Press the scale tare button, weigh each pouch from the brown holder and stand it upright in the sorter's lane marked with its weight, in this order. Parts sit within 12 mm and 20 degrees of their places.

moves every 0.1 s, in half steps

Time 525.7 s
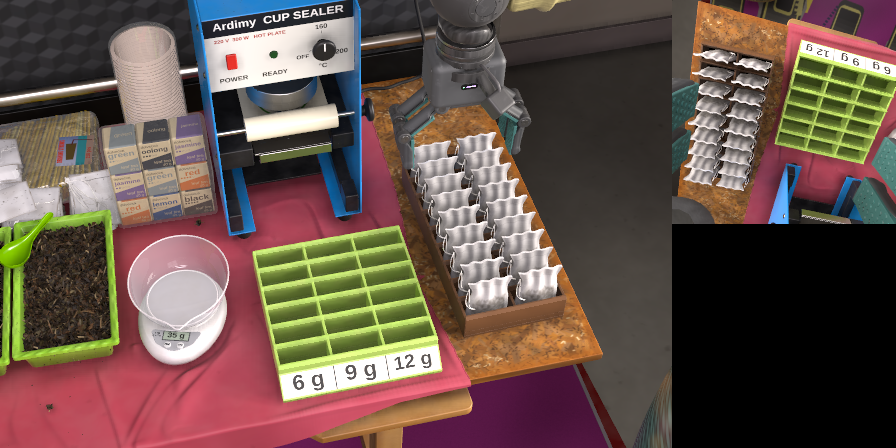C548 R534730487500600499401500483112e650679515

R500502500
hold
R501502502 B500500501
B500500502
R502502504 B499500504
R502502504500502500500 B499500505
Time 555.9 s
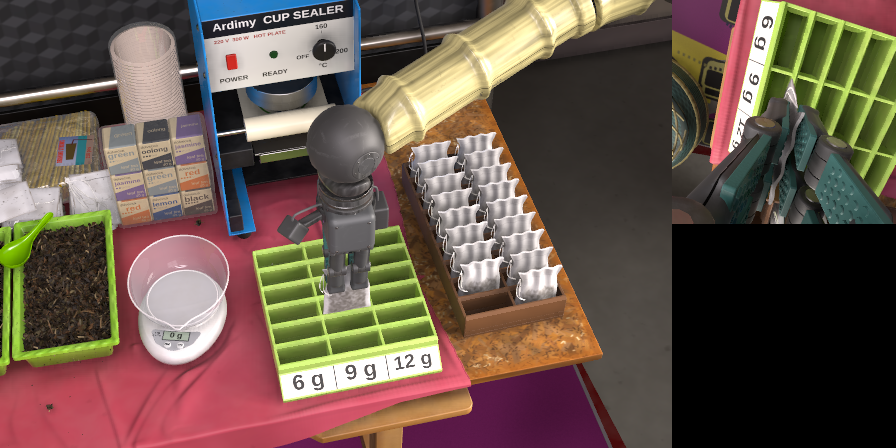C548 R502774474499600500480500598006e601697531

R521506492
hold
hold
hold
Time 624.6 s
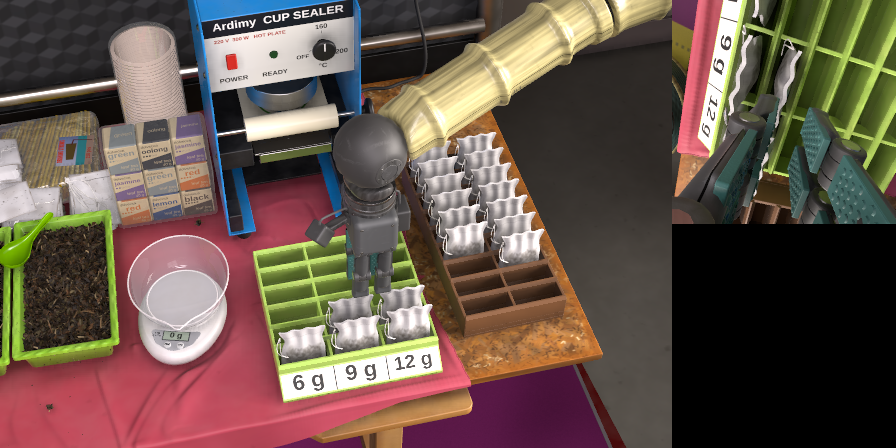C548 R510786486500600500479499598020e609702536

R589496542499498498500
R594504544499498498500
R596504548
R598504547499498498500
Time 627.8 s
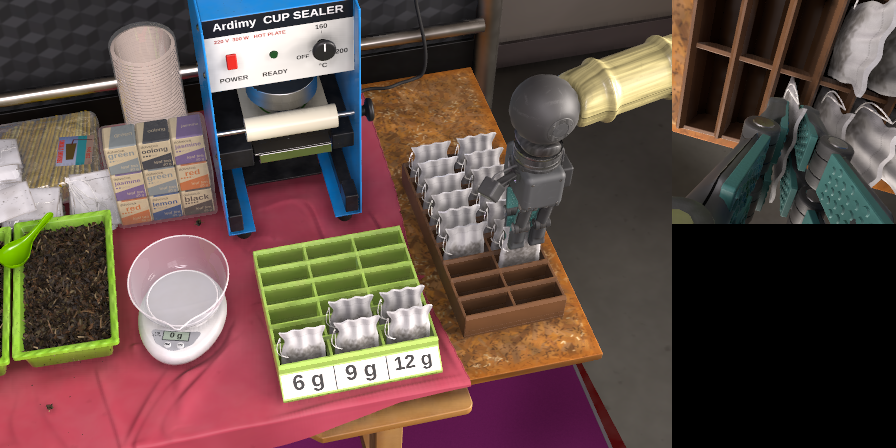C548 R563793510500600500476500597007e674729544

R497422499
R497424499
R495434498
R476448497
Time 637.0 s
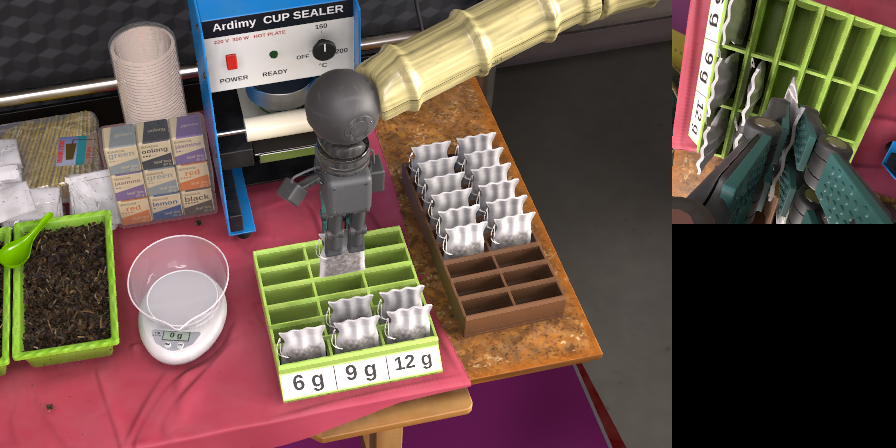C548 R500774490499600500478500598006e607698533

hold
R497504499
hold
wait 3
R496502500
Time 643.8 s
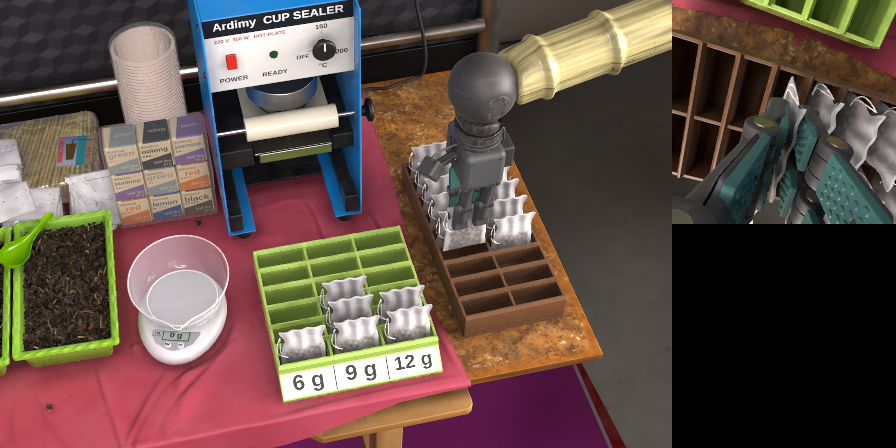C548 R544787514499600500475500597007e655717545

R495436498e531494495
R482448496499502498500
R463460494499504498500
R434472489500506500500
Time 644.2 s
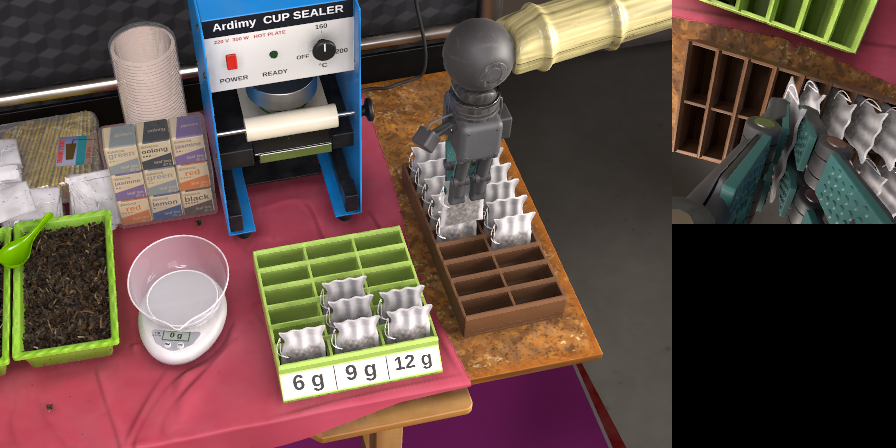C548 R540775513500600499477501597006e652711543

R409484484500508500500
R394494482502510499500
R392502481500510500500
R389502480500510500500
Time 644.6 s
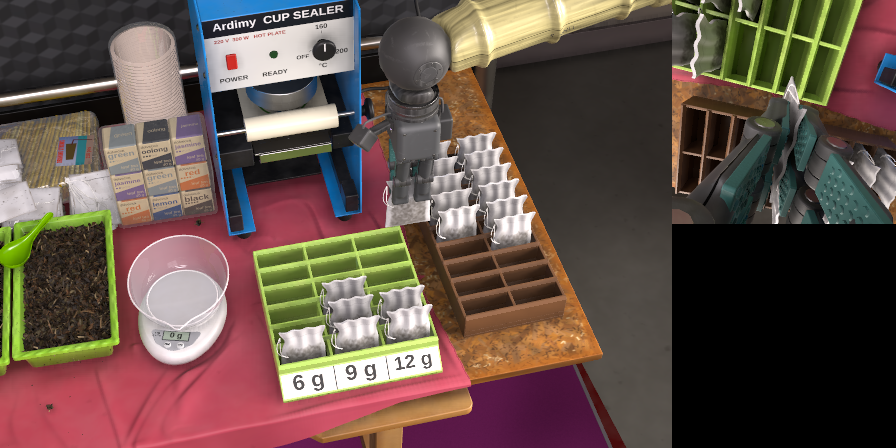C548 R520772510501600500483500599006e631702540

R389504480501510502500e422488483
R389504480501510502500
R389504480501510502500
R389502480501510502500
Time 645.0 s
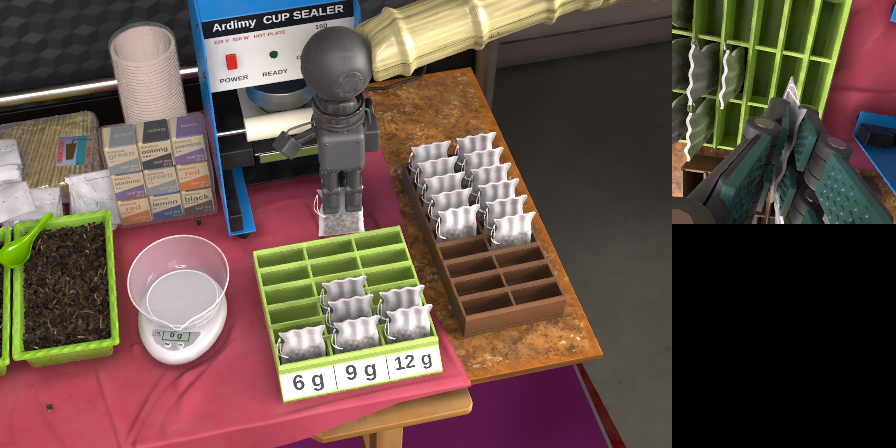C548 R496772506501600500491500600006e608699534

R389504480501510502500
R390504482501510502500
R388504483501510502500
R390504482501510502500
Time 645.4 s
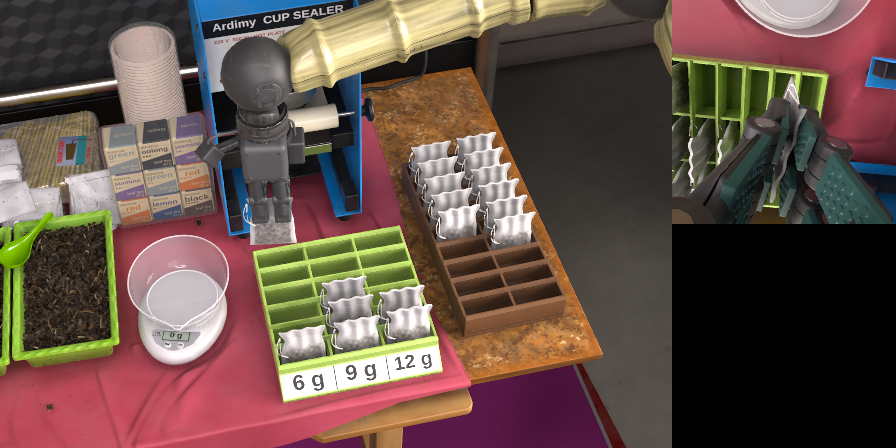C548 R473772502501600500498500600006e586698524

R393504483501510502500
R402508484501510502500
R412512486501508502500
R425520489501506502500
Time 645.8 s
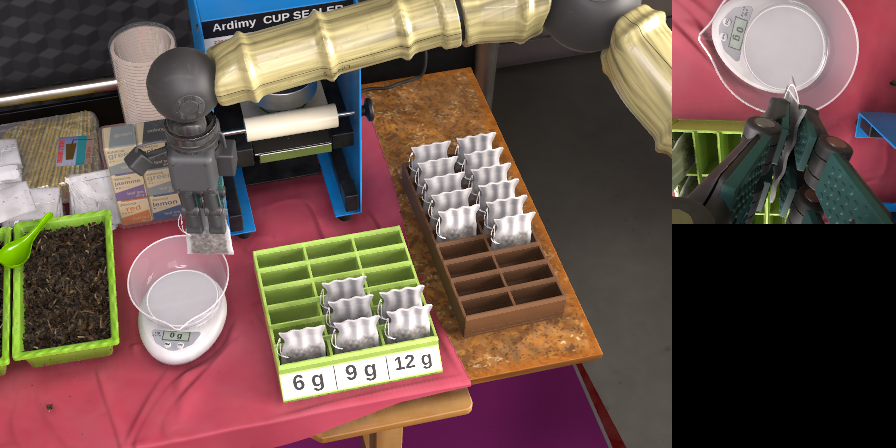C548 R453773498501600500505500600006e567702514

R437528491501506502500
R457534495
R474536497501502502500
R487530502
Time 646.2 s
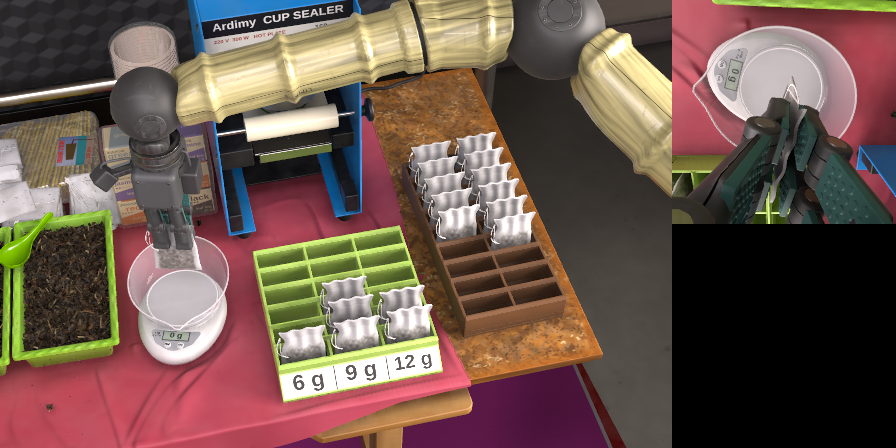C548 R443779496500600500508500600006e559706508

R496520502
R501510502
hold
R502502504
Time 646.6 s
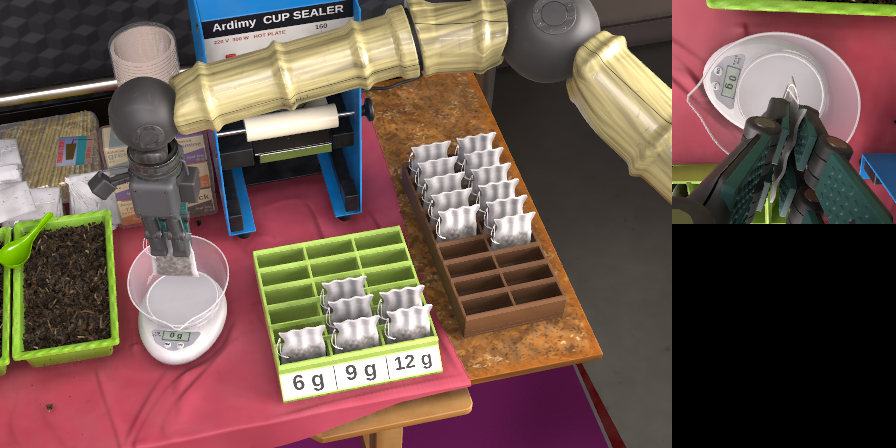C548 R442781496500600500508500600006e559707510

hold
hold
hold
R500502500
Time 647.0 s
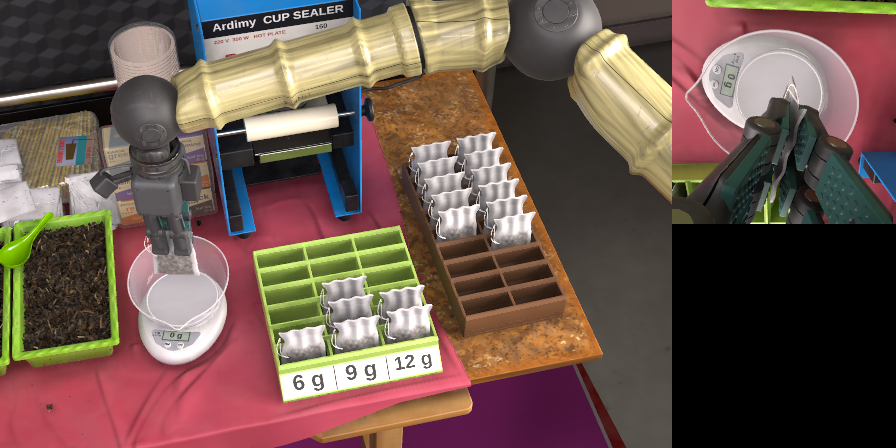C548 R443781497500600500508500600006e560707510

R500502500
R500504500
hold
hold
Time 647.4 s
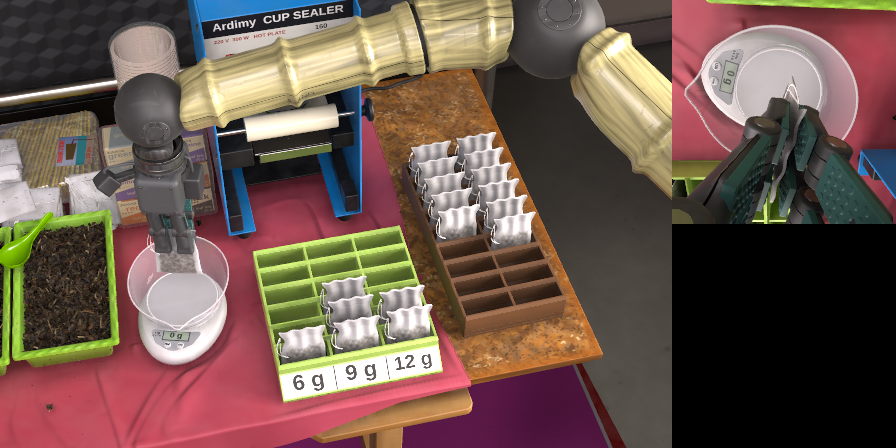C548 R444781497499600500508500600006e560707510

hold
R495522498
R493538499
R493550499
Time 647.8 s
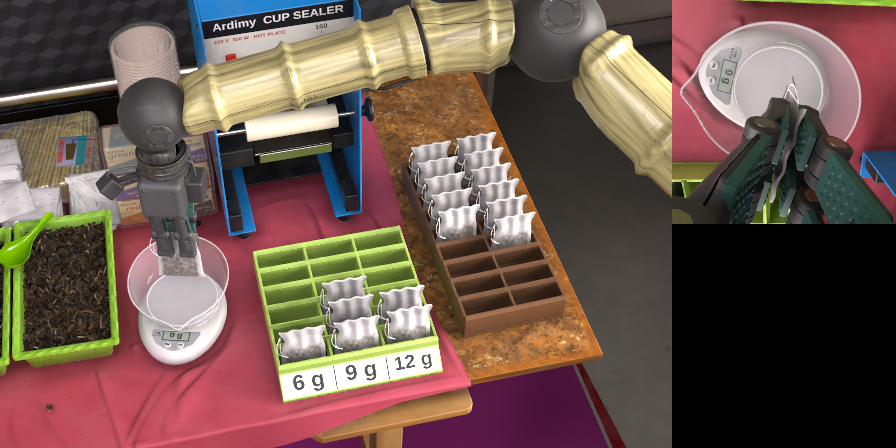C548 R444784497499600500508500600006e559709510

R493550499
R497538499
R498526501
R501514502
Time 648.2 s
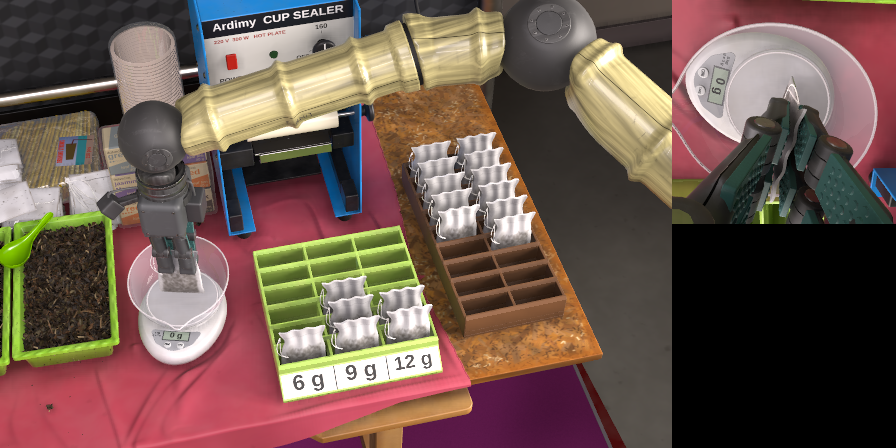C548 R443792497500600500508500600006e558712510

R501508502500500500520
hold
hold
hold
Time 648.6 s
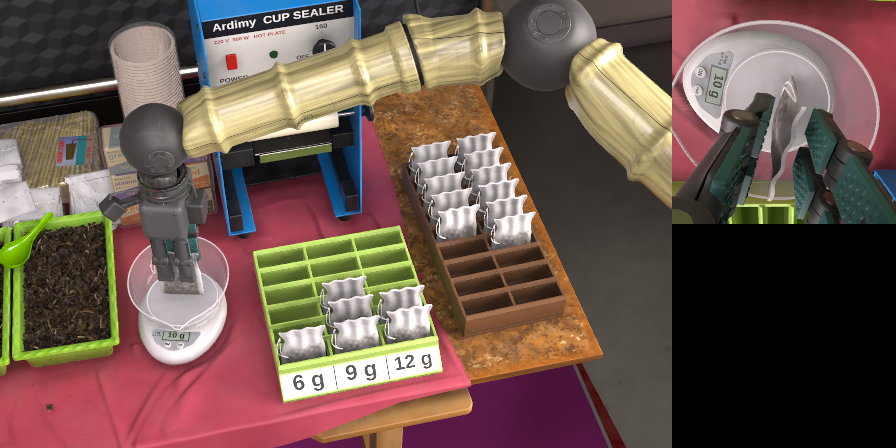C548 R444792497500600500508500600026e559712511

hold
hold
hold
R495504498499500498500
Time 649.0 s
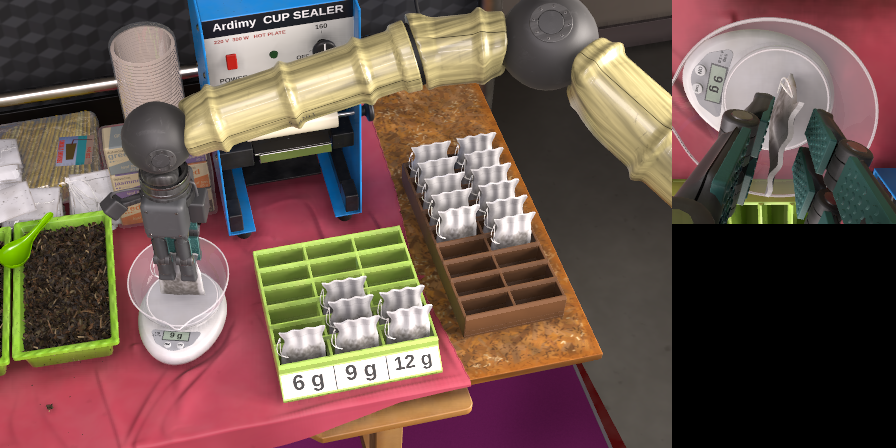C548 R444792497499600500508500600026e558712511

hold
R495506498
hold
hold
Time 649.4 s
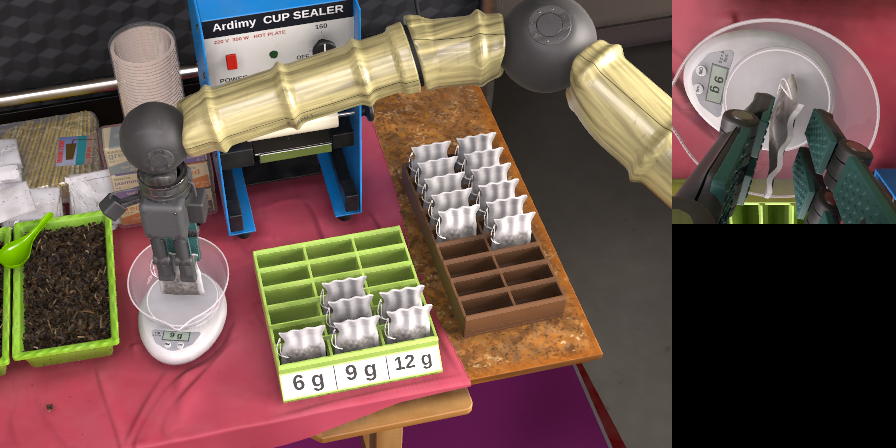C548 R444792497500600500508500600026e557713510

hold
hold
R498502501500500500480
hold
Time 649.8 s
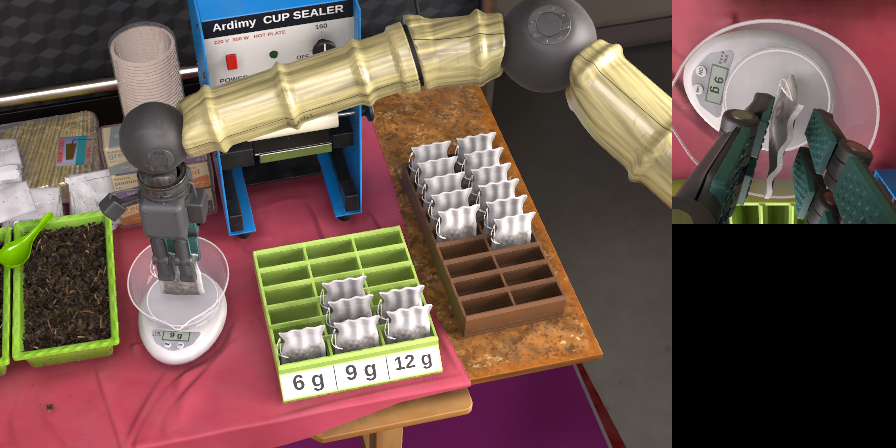C548 R444792497500600500508500600025e558712510

R497504499
hold
hold
hold
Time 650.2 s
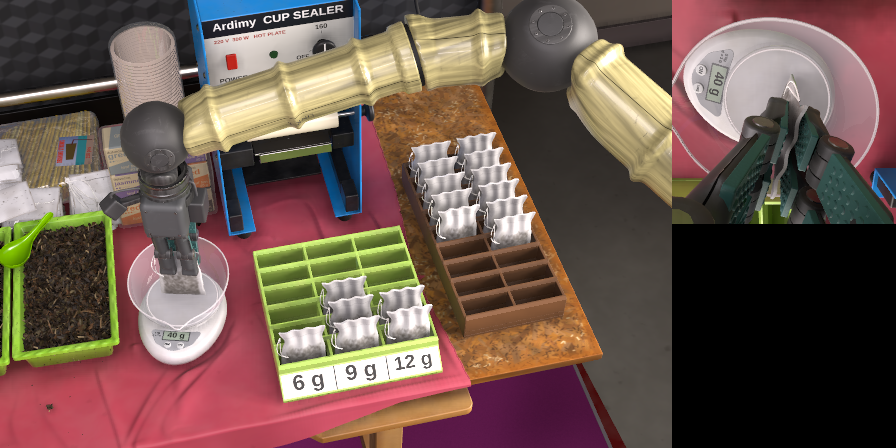C548 R444792497500600500508500600008e558713510

R496494500
R497474499500500500497
R502452499
R513436500500498500500
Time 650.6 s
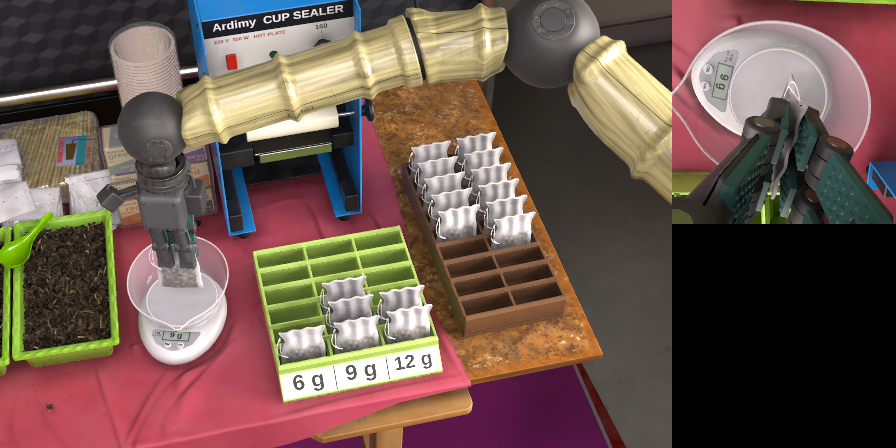C548 R444786497500600500508500600007e559710510

R532436502500494500500
R555450503500490500500
R578470503500488500500
R597486505499486498500
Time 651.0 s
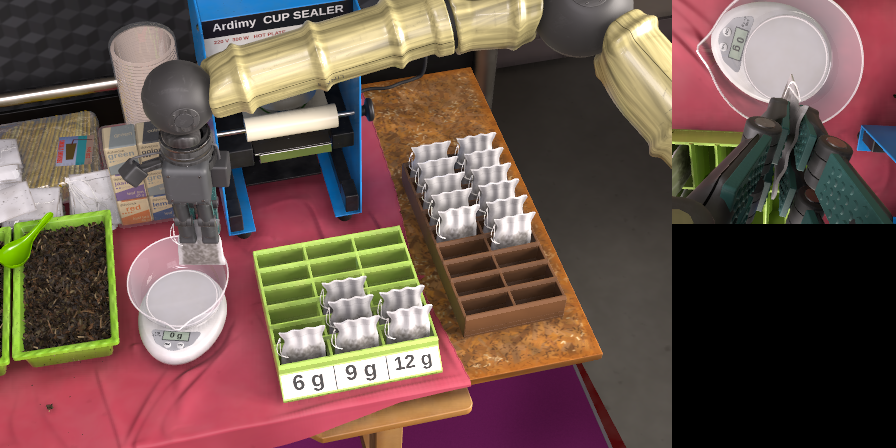C548 R455775497499600500501500600006e571702516

R606498505499484498500
R606502505499484498500
R605504503499484498500
R599506501499484498500
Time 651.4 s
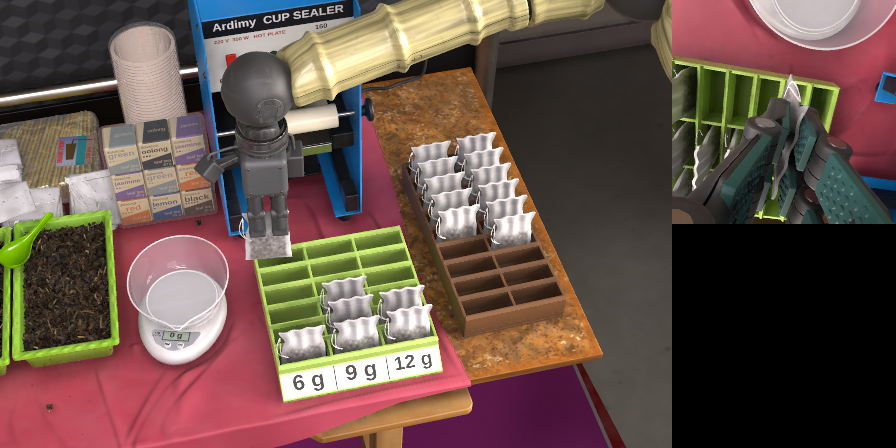C548 R478774498499600500490500599006e590698527

R587508499500486496500
R575508498500486496500
R561504501499490498500e582510533
R541504502499494498500
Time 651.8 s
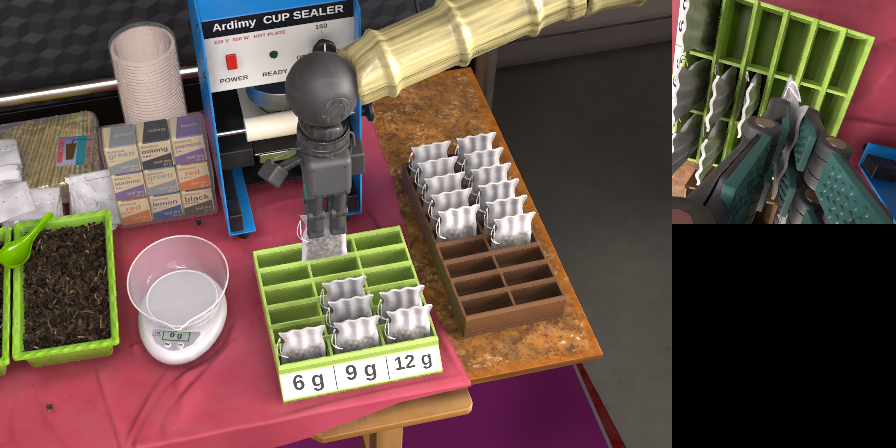C548 R496774498499600500480500598006e605699533

R520506499
R504504498501498497500
R499504498
hold
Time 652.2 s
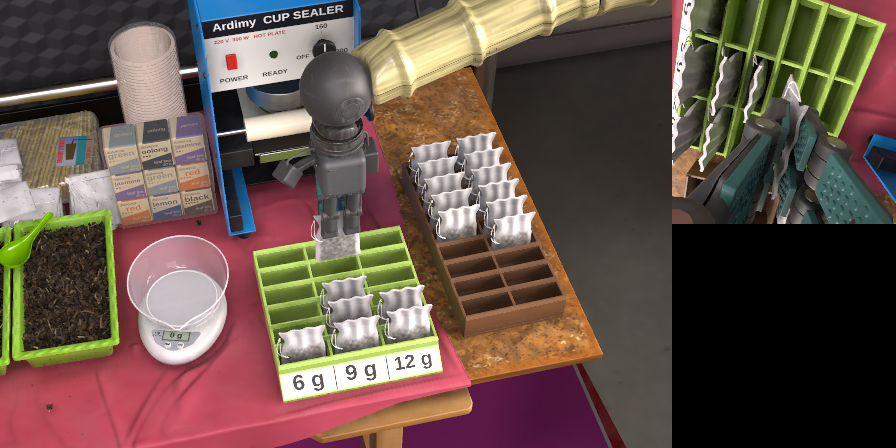C548 R499774498500600500479500598006e608699534

hold
hold
R495502498
hold
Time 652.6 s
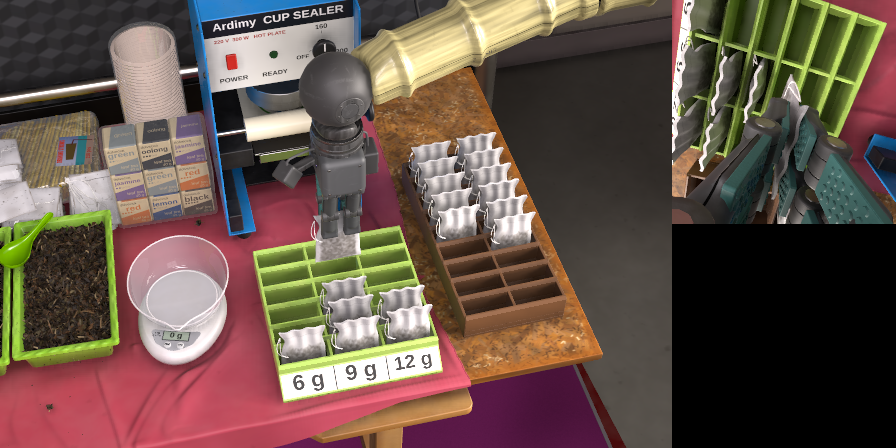C548 R498774498500600500479500598006e608699534

R495504498
hold
hold
hold
R499518503
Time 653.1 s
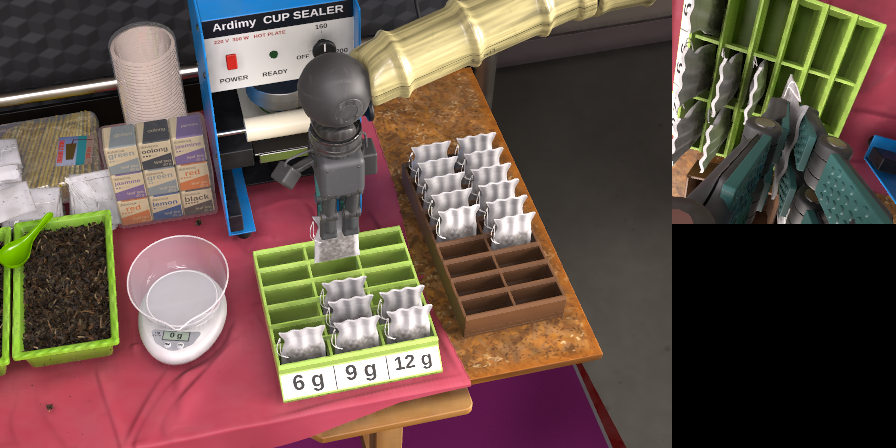C548 R498775498500600500479500598006e607699534

R501538506
R500558504
R498568501
R497564499
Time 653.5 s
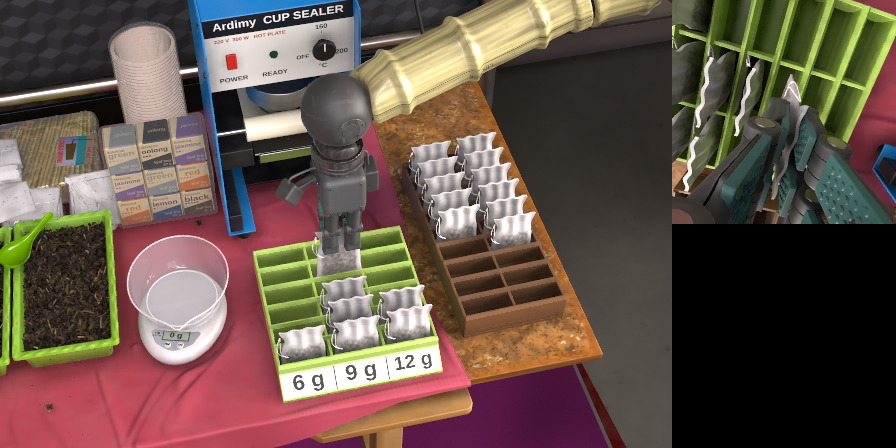C548 R499785499500600500479500598006e606703535

R496556502
R496552502
R497550499
R497542499
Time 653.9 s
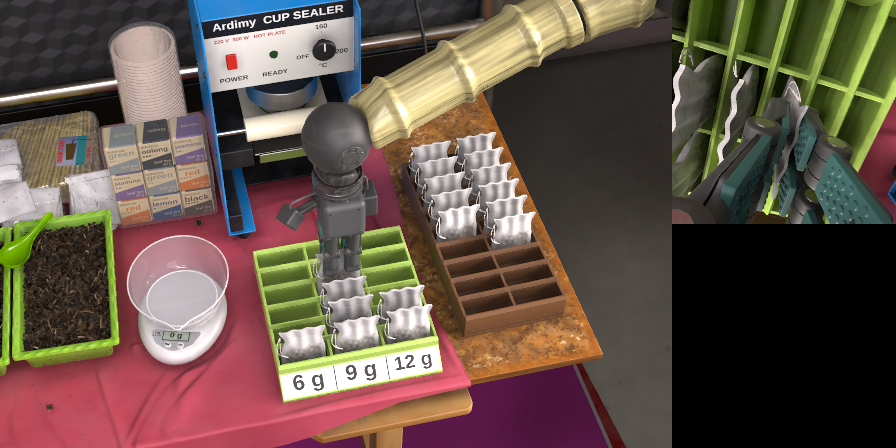C548 R499796499500600500479500598006e604707536

R497528499
R497514499
hold
hold
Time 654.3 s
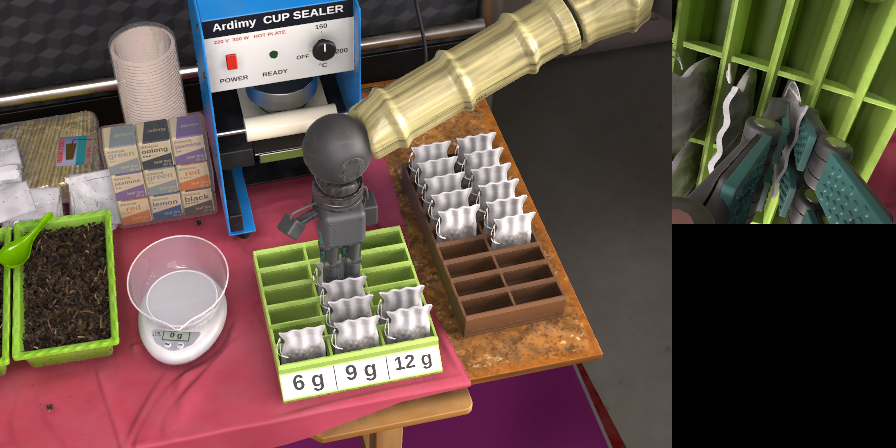C548 R499799499500600500479500598006e604708536

R498504501500500500514
hold
R497504499
hold
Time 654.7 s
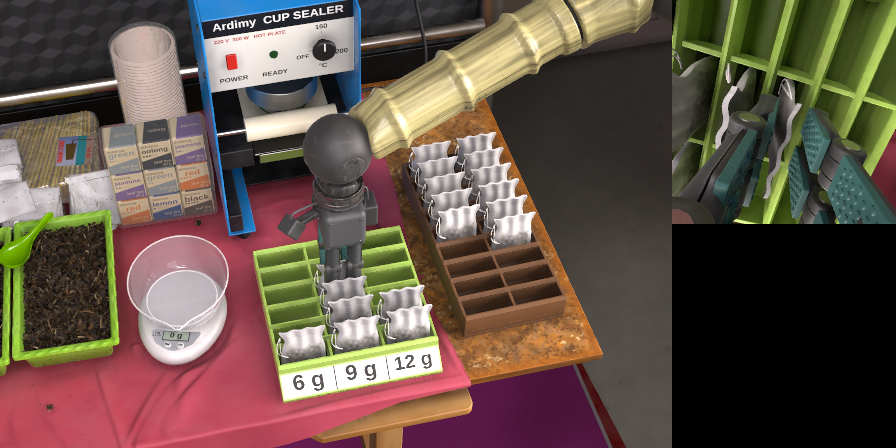C548 R499799499500600500479500598020e604708536

R497492499
R498472501
R501454502e543488510
R507446501
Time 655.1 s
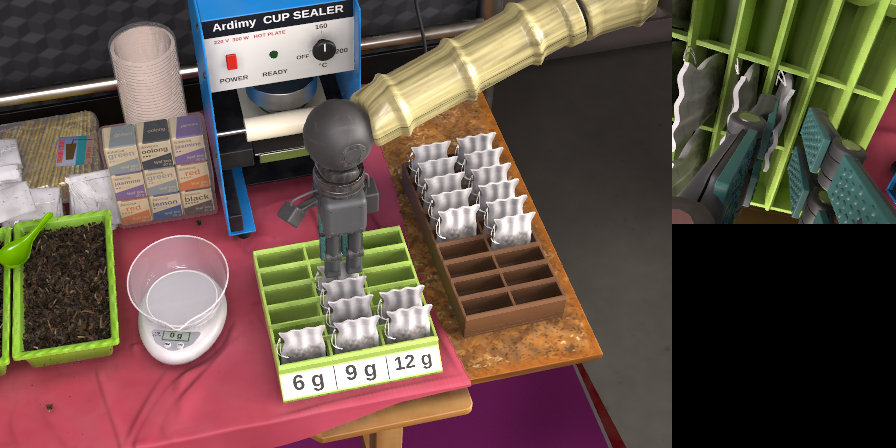C548 R499792499500600500479500598020e605706536

R524456508
R548470516
R573484524
R591496530499498498500
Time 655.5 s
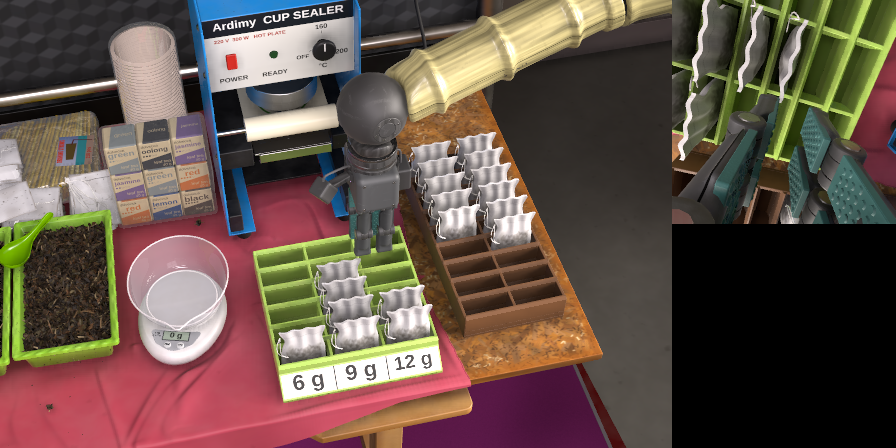C548 R512786503499600500479500598020e617704539

R599502533
R599504533499498498500
R599504533
R601504532501498497500
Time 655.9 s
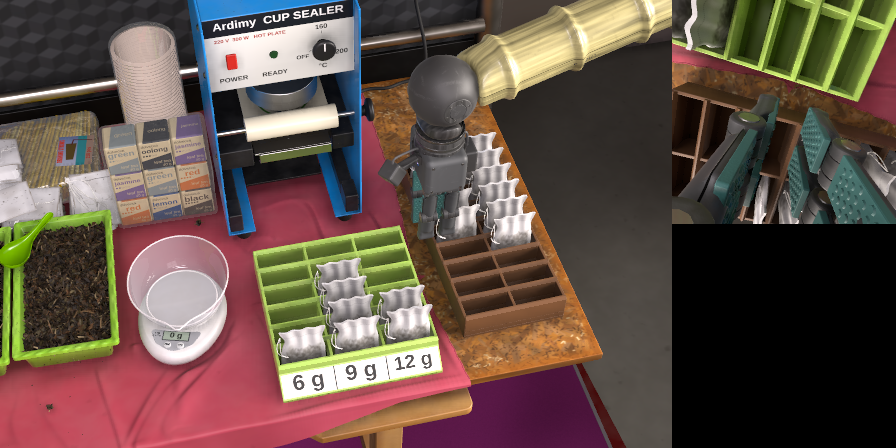C548 R534786510499600500477500597020e641710543

R601504532e643566513
R599504533e642574506
R592508532499498498500
R578512526
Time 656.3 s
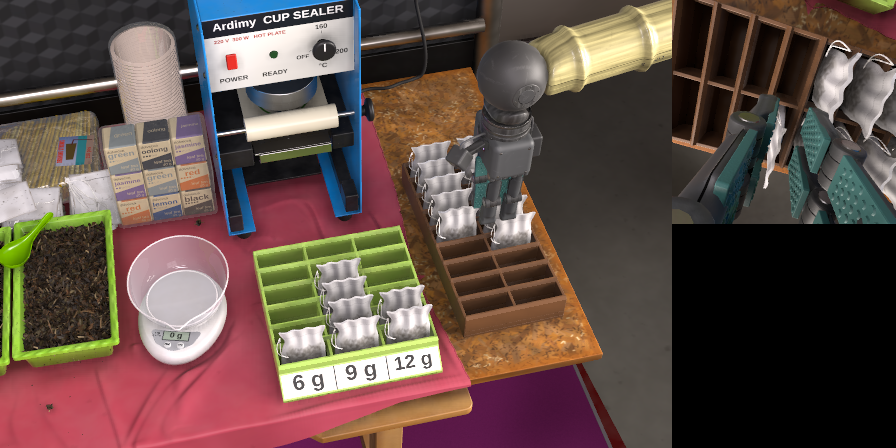C548 R555786516499600499476500597020e665721545

R556520517
R530524510
R512520505
hold
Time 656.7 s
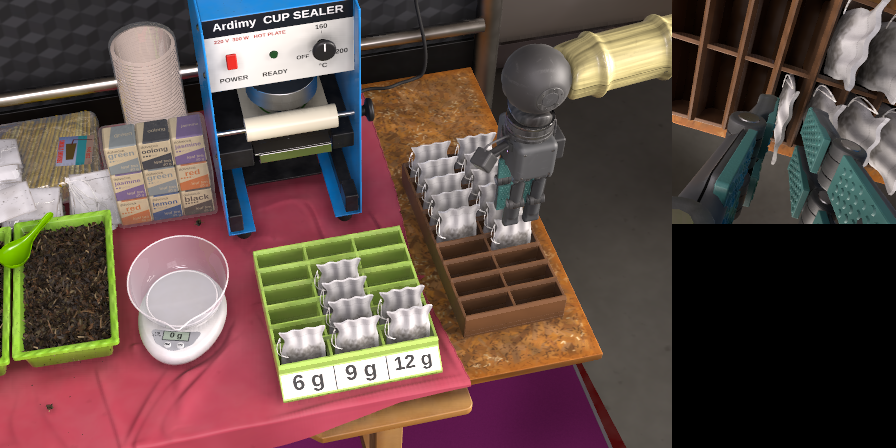C548 R561790518500600499476501597020e675728544

hold
hold
R496516500
R496532500
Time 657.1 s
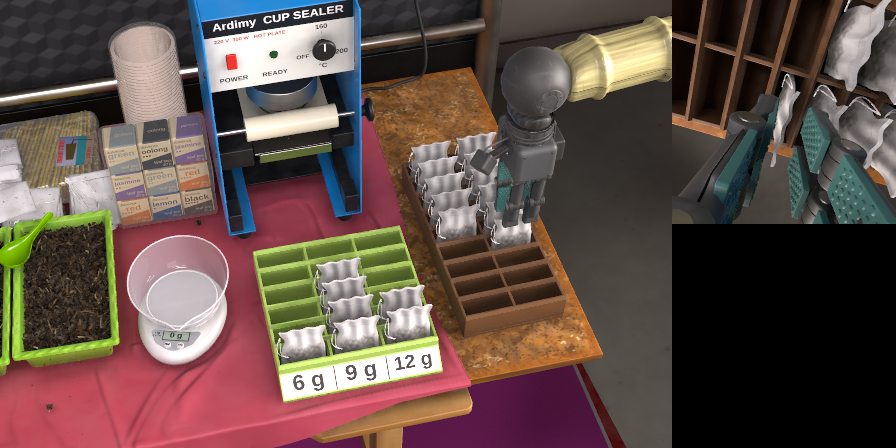C548 R561791518500600500476500597020e674728544

R497540499
R497540499
R497532499
R497522499
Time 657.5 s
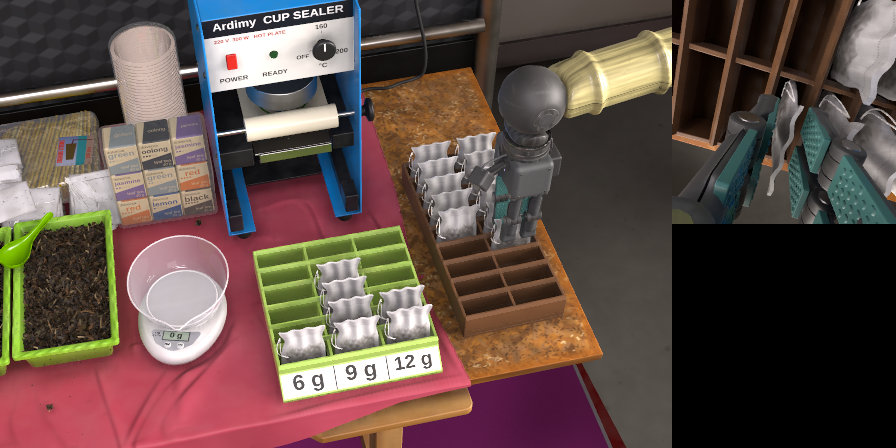C548 R561799518500600499476501597020e674729544

R497514499
R497508499
hold
R498502501500500500486
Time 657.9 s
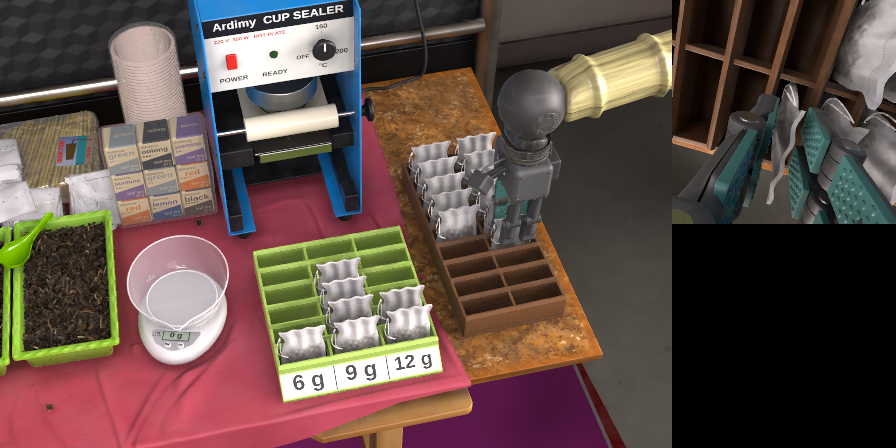C548 R561800518500600499476501597020e674730544

hold
hold
hold
R497500499
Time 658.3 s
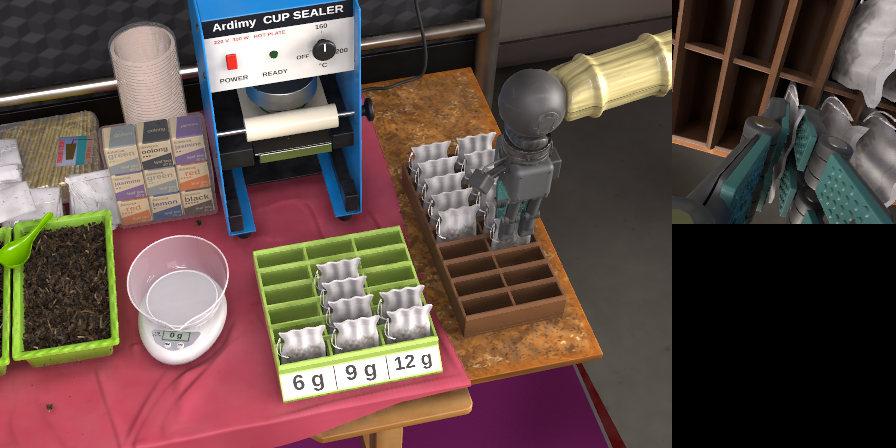C548 R561800518500600499476501597006e674730544

R497482499
R497458499
R496434497
R496420497
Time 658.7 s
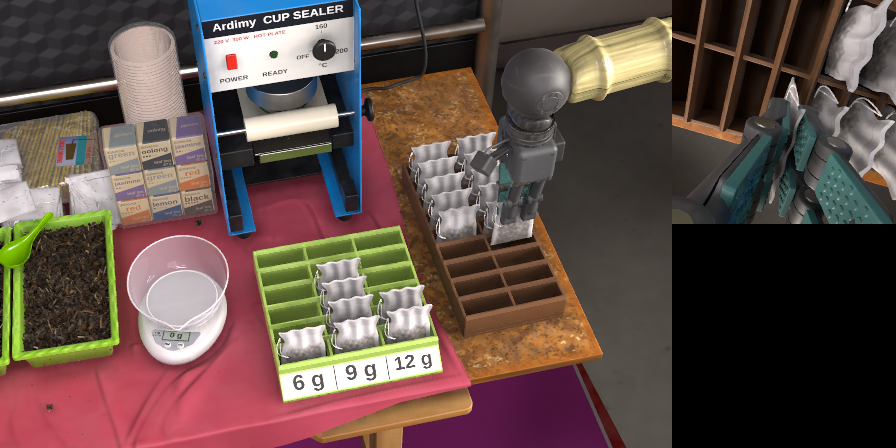C548 R561789518500600499476500597006e675728544

R497424499
R495434498
R479448497
R458460492502504499500
